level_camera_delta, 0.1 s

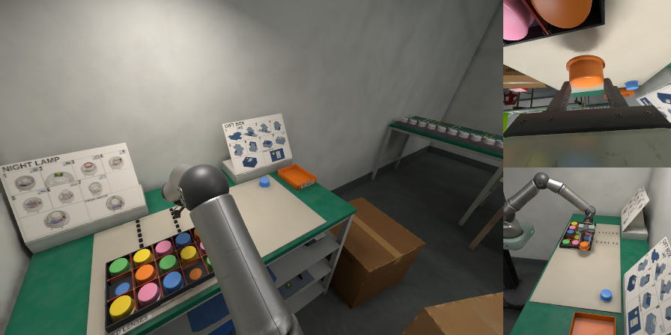R -137 602 638, 64 71 29, -41 -1 91, 56. Base. Camera 708, 0 52 86, 100 0 0

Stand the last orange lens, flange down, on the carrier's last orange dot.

R484501448498519500495 B500500500
